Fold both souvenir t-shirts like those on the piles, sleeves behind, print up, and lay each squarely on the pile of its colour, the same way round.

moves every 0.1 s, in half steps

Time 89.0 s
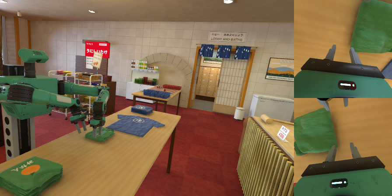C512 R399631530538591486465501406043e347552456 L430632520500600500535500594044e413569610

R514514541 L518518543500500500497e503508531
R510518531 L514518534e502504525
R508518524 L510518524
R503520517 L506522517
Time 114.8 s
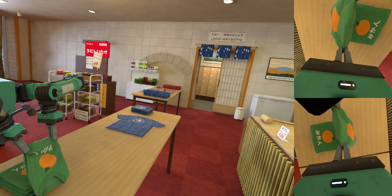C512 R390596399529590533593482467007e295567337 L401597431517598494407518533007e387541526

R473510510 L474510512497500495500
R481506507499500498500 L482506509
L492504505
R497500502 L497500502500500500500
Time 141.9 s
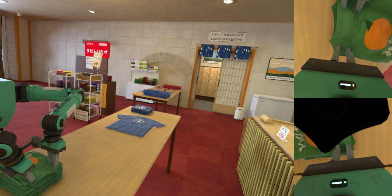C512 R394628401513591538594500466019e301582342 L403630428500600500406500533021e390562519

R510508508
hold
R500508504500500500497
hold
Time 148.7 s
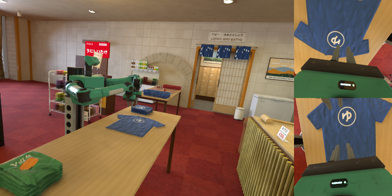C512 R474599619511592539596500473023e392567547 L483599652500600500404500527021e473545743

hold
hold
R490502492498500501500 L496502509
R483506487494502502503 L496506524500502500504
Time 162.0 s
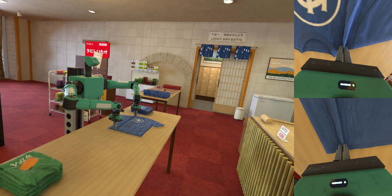C512 R446646591500600500594500465003e372580536 L485647695500600500407500536004e468570783

R507470493 L510470501
R510458494 L512458500
R514450491500500500500 L515452498e501476497
R520448490 L520448494e503470489
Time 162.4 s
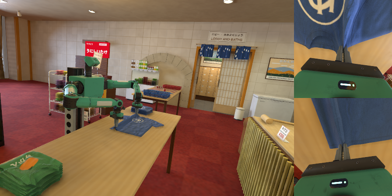C512 R449638589500600500593500464003e373577536 L488639695500600500406500535004e468566783

R524448490 L525448491e505478485
R527450490 L527448490e505482485
R529450489 L529450489
R530450488 L530450488
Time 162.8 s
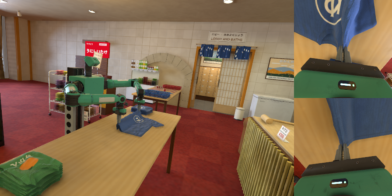C512 R455627587500600500594500465003e376572538 L494628693500600500406500535004e468561780

R532450487 L529450486
R533452489 L532452487
R532454487 L532454487
R532454487 L532454487
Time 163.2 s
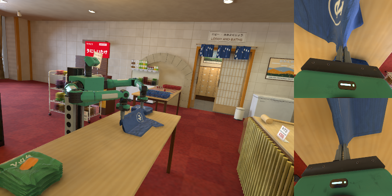C512 R463617584500600500594500465003e381568540 L502618690499600500407499535004e469558776

R533454489 L532454487
R535454488 L533454489501500497500e505478471
R534456486e529474520 L535454488e503478472
R534456486 L534456486e507482462
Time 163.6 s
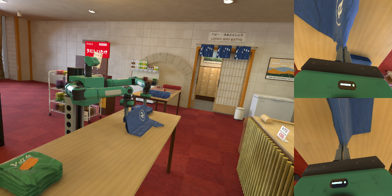C512 R470608581500600500594500465003e386563543 L509608687500600500407500535004e470553771

R536456486 L535458485e507488462
R536458486 L536458486e505486464
R534462486 L533460489
R529466489 L529466489
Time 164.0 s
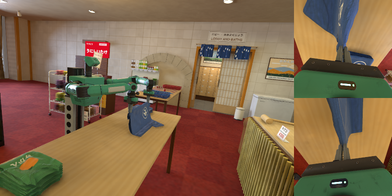C512 R478599578500600501594500465003e391559548 L517600684500600500406500535004e471550764

R521474492 L522474491
R515482493 L515482493
R507490496 L506490498
hold
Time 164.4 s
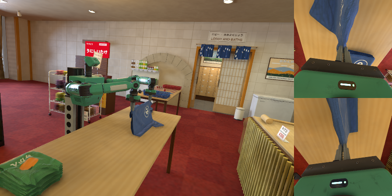C512 R482595577500600500594500465003e394557550 L521596682500600500406500535004e472549760

R497498502
hold
hold
hold
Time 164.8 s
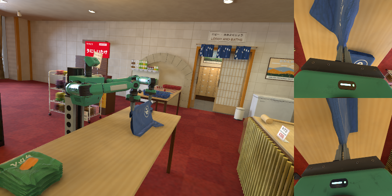C512 R482595577500600500594500465003e394557550 L521596682501600500406500535004e472549760

hold
hold
hold
hold
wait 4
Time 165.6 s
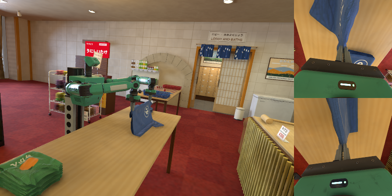C512 R482595577500600500594500465003e394557550 L521596682501600500406500535004e472549760

R492502503498500497500 L492502503499500498500
R484506505497500492500 L484506505497500495500
R475512509496500490500 L475512509495500489500
R468516513494500487500 L468516513493500485500
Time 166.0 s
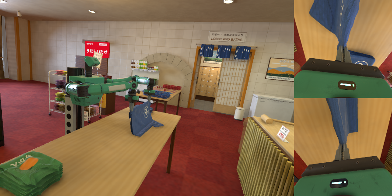C512 R480597578505600498593495465003e390558547 L519598683505600499407505535004e471549765

R462522515496500486500 L463522516494500487500
R459526517496500486500 L460526518494500487500e491506541
R457526515495500489500 L459528517497500488500
R457526515495500489500 L459526517495500489500
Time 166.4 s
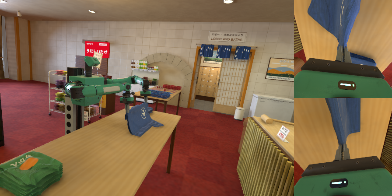C512 R471602581515599495592484465003e382561541 L510604686515599495408516535004e468551775

R459528517495500489500 L460528516495500489500
R460530516495498489500 L460528516495500489500
R462532515496500490500 L462532515495500489500
R464534514496500490500 L466534514496500490500
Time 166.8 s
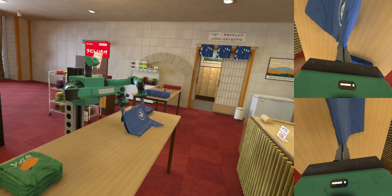C512 R463609584523597491591476466003e374564537 L502610689523597491409525534004e466554783

R468536513496500490500 L468538513496500490500
R469538510496500490500 L468538513496500490500
R467540511497500492500 L468538513496500490500e493514519
R465536512497500492500 L468536513497500492500e493510519
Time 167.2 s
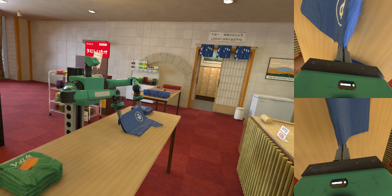C512 R456618586529595489589469466003e368569534 L495619692530595489411532533004e464558789

R464532514498500494500 L465532515498500494500
R462528515498500497500 L461528517
R459524517498500497500e484504493 L459524517499500498500
R456522516 L457522518499500498500
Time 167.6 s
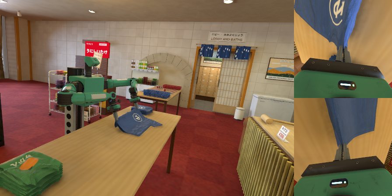C512 R448625590533594487588465467003e363571532 L487626695533594488412535533003e462560793

R454520517 L455522519
R454522517499500498500 L455522519501500497500
R454522517 L455522519500500496500
R454522517499500498500 L456522516
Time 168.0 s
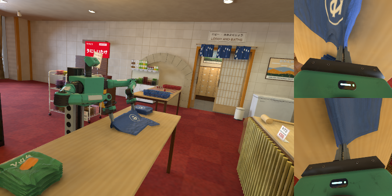C512 R439630593534593487587463467003e359573531 L478631699535593488413537533003e461563796

R456524516499500498500 L456524516499500498500
R457524515499500498500 L459526517499500498500
R459528517498500497500 L459526517498500497500e494512513
R460528516500500496500 L460528516e496510509
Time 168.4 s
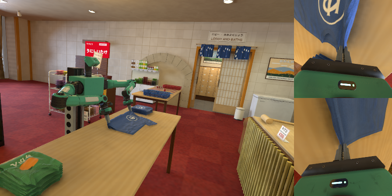C512 R430636596536592486586462467003e355577530 L469636702536592486414539532003e459567799

R464526514 L464528514499500498500
R470524512499500498500 L470524512501500497500
R476520510 L478518509501500497500
R483512506499500498500 L484512508499500498500
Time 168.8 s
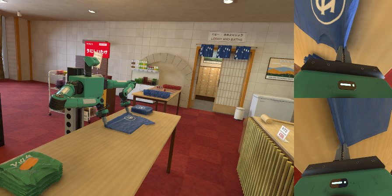C512 R424641599537592486586460467003e353580530 L463642704538592486414540532003e459570800

R490506504499500498500 L490506504
hold
L498498501
hold
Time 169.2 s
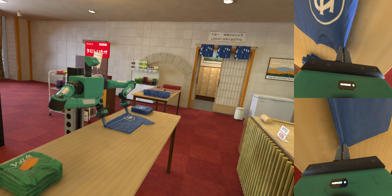C512 R423642599538591486585460468003e352580530 L462643705538591486414540532003e458570800

L498498501
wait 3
R497498499
hold
hold
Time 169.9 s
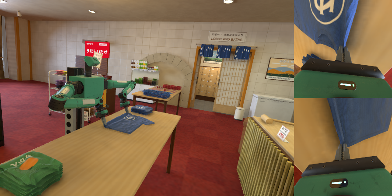C512 R422642599538591486585459468003e352580530 L461643705538591486414540532003e458570800

R498502501 L498502501
R497504502500500500510 L496504500500500500510
R496506505500500500509 L493506500500500500509
R496504505499500498516 L493504500499500498512
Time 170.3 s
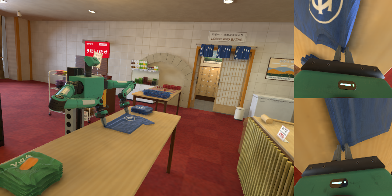C512 R422643600538591486585459468016e352581530 L461644705538591486414540532012e459571800

hold
R497498502500500500500 L498498501
R498496501
hold
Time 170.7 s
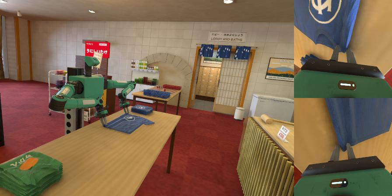C512 R422643600538591486585459468024e353581530 L461644705538591485415541532024e459571800

hold
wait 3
R493494500502500503500 L495492503502500503500
R488488500504500510503 L493486507504500510503
R488482500506500513500 L492480510507500515500
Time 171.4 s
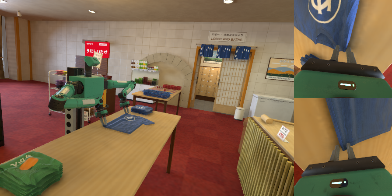C512 R421642600535593487587463467027e352580530 L460643705535593487413538533024e458570800

R490476499506500517500 L492476510506500517505
R494470499507500519500 L497470507507500519500
R502464499507500519505e515472502 L503464501507500519503
R511460495507500519500 L513460494507500519500
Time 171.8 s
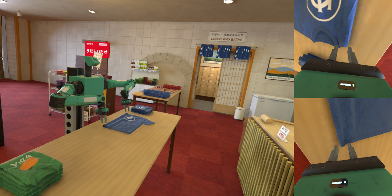C512 R420636600522597492591476466032e353576530 L460637706522597492409524534032e458566801

R520458494507500519500 L521458489507500519500
R526468493506500517500 L528468485508500516500e515474472
R534482490504500514503 L534480483507500515503
R545494486504500510500 L544492479505500511500
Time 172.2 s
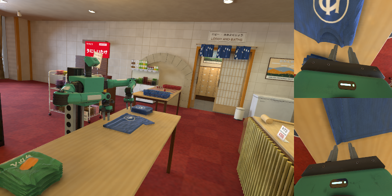C512 R426630598510599496593490465035e359572531 L466630703510599497407510535035e460561796

R554498480503500508500 L554496478503500508500
R563500477502500506500 L562498475502500506500
R569498475503500505500e542494514 L567496475502500506500
R569498475503500505500 L567498475503500505500
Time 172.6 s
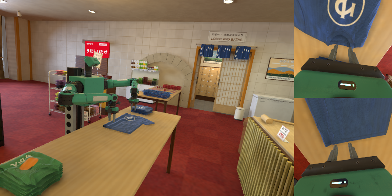C512 R440630593504600499594496465035e367572534 L479630698503600499407504535035e464561789

R567498475500500504503 L564498474502500503503e521496454
R557502478500500504500 L558500475502500503500
R550502482 L552500477
R546510483500500500500 L545510478
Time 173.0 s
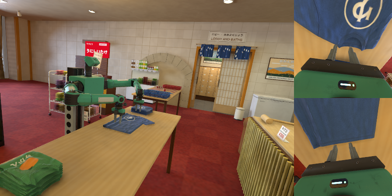C512 R453630588500600500594500465038e375572537 L493630693500600501407500536038e468561781

R543518485 L542518481
R539526487 L539526483
R536530489 L537530484
R527528490 L528528487
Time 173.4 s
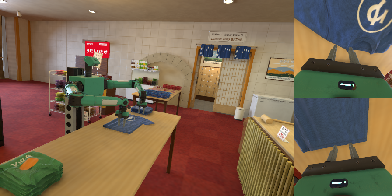C512 R462635585500600500594500465038e381574540 L502635689500600500407500535038e471564774

R517520494 L518522491500500500500e506506480
R508510497 Le505504485
R500502500 L502498499
hold
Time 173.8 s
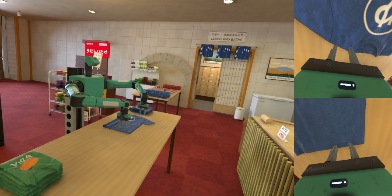C512 R465638584500600500594500465038e383575541 L505638687500600501407500535038e472565772

L498500501
L498502501
R497508499 L497510499
R496516500 L496520500
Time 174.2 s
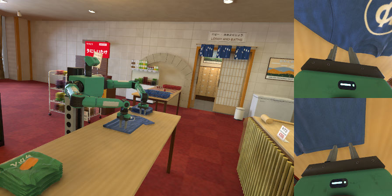C512 R465639584500600500594500465038e382576541 L505640687500600501407500535038e472566772

R496520500 L496524500
R496518500 L496520500
R497516499 L496516500
R497514499 L498514501
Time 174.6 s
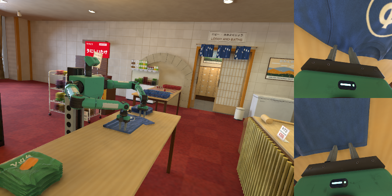C512 R464644584500600500594500465038e382578541 L504644687500600501407500535038e472568771

R498512501 L498512501
R498510501 L498510501
R498506501 L498508501
R498504501 L498506501500500500497
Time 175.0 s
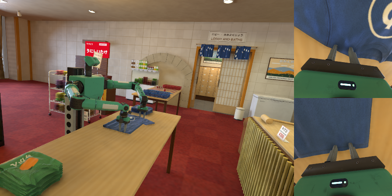C512 R464646584500600500594500465038e382579541 L504647687500600501407500536038e472570771

R498504501e504504502 L498502501500500500509e501498494
Le501496494
hold
hold
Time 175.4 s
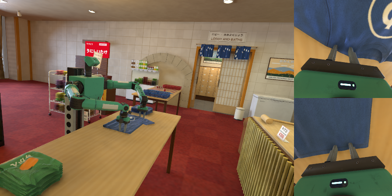C512 R464646584500600500594500465038e382579541 L504647687500600500407500536037e472569771

hold
hold
R496502500500500500492 L497502502500500500493
R494502502500500500490 L495504503500500500490
R492502503500500500494 L493502504500500500494
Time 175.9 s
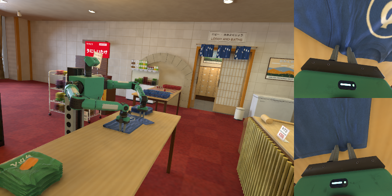C512 R464646584501600500594499465024e382579541 L504647688500600500407500536024e472569771

R492502503500500500490 L493502504500500500490
R492502503 L492504503
R492502503501500502494 L492504503500500500495
R490502504 L490502504
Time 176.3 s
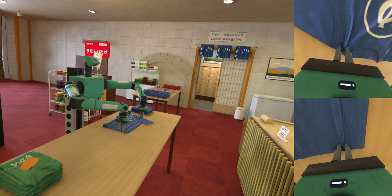C512 R463646585500600500594500465012e381579541 L502647688500600500406500535012e472569772

R490502504500500500496 L493504504500500500495
R490502504 L493504504
R491502501500500500495 L490502504500500500495
R491502501 L490504504
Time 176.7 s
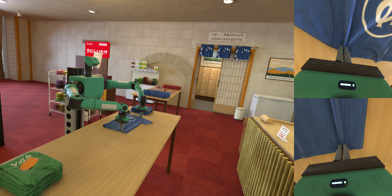C512 R461646585501600500594499465003e381579540 L501647688500600500406501535003e471569773

R492502503 L492504503
R492502503
L495504503
hold
